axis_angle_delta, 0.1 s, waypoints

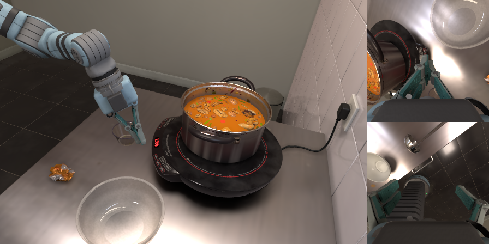R 554 -212 1126, 0 0 -100, 0 -100 0, 120. L 445 549 1021, 30 27 -91, -25 -90 -35, 0. Camera 906 323 1455, -63 49 -60, 58 81 6

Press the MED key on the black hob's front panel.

right position: -0.1 0.0 0.1
left position: -0.1 0.0 0.1; rotation: 0.80 -0.49 0.36 0.6; gripper: 0.0
